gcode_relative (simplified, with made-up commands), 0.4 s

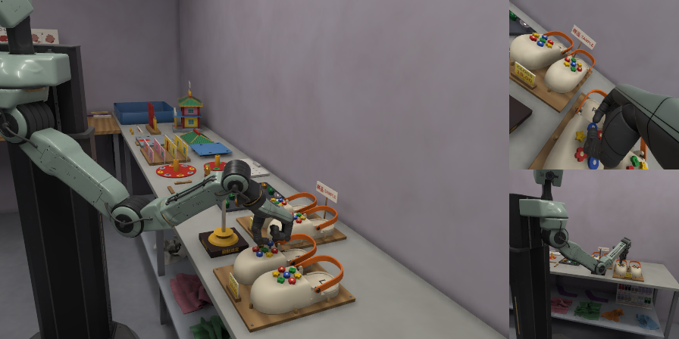R 287 689 93, 0 0 -100, -26 96 0, 4, tips 23 38 129, 24 70 130, 8 53 82, -13 50 73. Base. Camera 1264 453 667, -93 17 -33, 16 99 4

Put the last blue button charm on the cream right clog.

G91 G1 X-1.5 Y1.0 Z-2.0 A0.0 B0.0 C0.5 S0.4
